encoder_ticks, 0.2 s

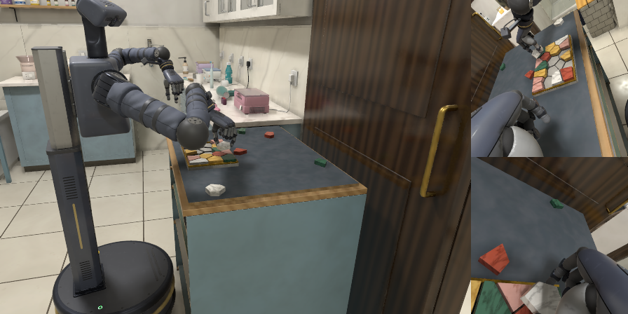R joints 61 56 -63 134 41 -113 98, 452 -257 923, 2 -2 -100, 79 -61 3, 25, tips 15 18 125, 15 71 125, 6 45 63, -10 43 56, -22 42 51. L joints 115 71 -101 132 116 -59 -19, 360 165 1024, 0 0 -100, -22 97 0, 40, tips 15 -9 125, 15 -85 126, 7 -44 74, -10 -41 66, -21 -39 60. Torso joints 640. Base. Camera -26 -1372 1334, 40 84 -36, 91 -42 1
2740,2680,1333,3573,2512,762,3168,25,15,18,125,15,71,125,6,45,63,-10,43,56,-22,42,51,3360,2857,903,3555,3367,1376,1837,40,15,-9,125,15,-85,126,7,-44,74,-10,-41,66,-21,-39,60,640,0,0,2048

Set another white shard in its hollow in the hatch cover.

2837,2622,1211,3615,2544,775,3213,10,16,30,123,16,60,123,6,44,64,-10,42,56,-21,42,51,3360,2858,903,3555,3367,1376,1837,40,15,-9,125,15,-85,126,7,-44,74,-10,-41,65,-21,-39,60,640,0,0,2048
